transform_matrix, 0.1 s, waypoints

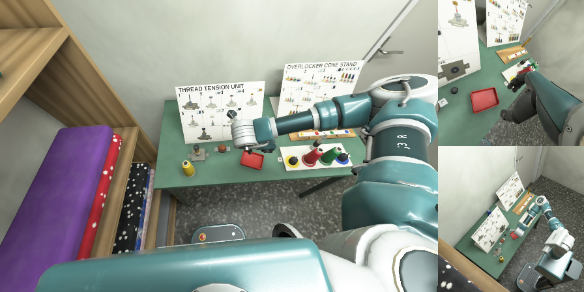R 416 -192 193, 1 0 -100, 38 -93 0, 52, tips 15 13 125, 24 80 126, 6 80 125, -10 40 66, -22 40 59. Base. Head -5 60. Camera 120 -10 758, 49 -4 -87, -9 -100 0
matrix: 0.926 0.379 0.006 0.416 0.379 -0.926 0.000 -0.192 0.005 0.002 -1.000 0.193; gripper: 0.052; thumb: 0.015 0.013 0.125; index: 0.024 0.080 0.126; middle: 0.006 0.080 0.125; ring: -0.010 0.040 0.066; little: -0.022 0.040 0.059
base: 0.000 0.000 0.000
head: -0.087 1.049

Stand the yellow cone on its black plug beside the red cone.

matrix: 0.921 0.389 0.004 0.416 0.389 -0.921 0.003 -0.136 0.005 -0.001 -1.000 0.192; gripper: 0.053; thumb: 0.014 0.014 0.125; index: 0.024 0.081 0.126; little: -0.021 0.040 0.058
base: 0.000 -0.001 0.000
head: -0.086 1.047
